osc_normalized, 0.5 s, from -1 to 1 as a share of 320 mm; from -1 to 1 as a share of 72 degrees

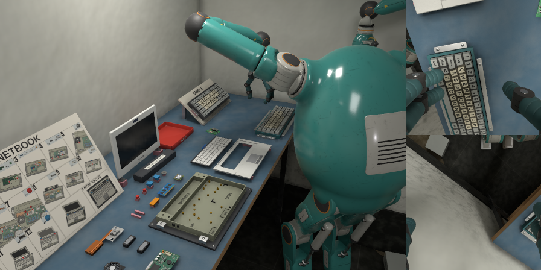R 290 -231 263, 0 0 -100, 0 100 0, 126, tips 0 -75 146, 12 74 147, -12 74 147. L 321 204 167, -1 -2 -100, 81 58 -2, 65, tips 0 42 146, 12 -40 146, -12 -41 147. Base. Camera -949 759 710, 86 -21 -46, -25 -97 -2

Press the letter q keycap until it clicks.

[0.000, 0.000, 0.000, 0.000, 0.000, 0.000, -1.00, 0.000, 0.000, 0.000, 0.000, 0.000, 0.000, 0.000, 0.000, 0.000, 0.006, 0.017, 0.018, 0.011, -0.002, 0.000, -0.04, 0.000, 0.000, 0.000, 0.000, 0.000, 0.000, 0.000, 0.000, 0.000, 0.000, 0.000, 0.000]
